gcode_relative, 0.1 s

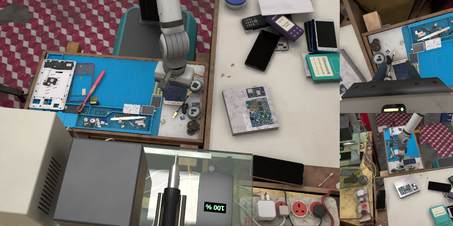R 686 197 81, 14 -1 -99, -16 -99 -1, 52. Camera 1295 282 1115, -46 -8 -88, -11 99 -3

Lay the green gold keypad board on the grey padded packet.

G91 G1 X-1.5 Y-18.0 Z-8.5 A-0.1 B0.3 C-1.5 S50.4
